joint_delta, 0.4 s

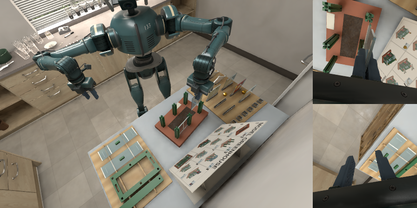R joints 103 74 -85 118 -79 103 -115, 369 -328 1093, 1 1 -100, 34 94 1, 40. L joints 99 36 -93 83 97 -93 -12, 530 195 1049, 0 0 -100, 85 52 0, 2. Torso joints 428. Base. Camera 930 -43 1641, -59 4 -81, 25 96 -13

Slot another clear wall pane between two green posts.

L483506497509488516502498 B500500500
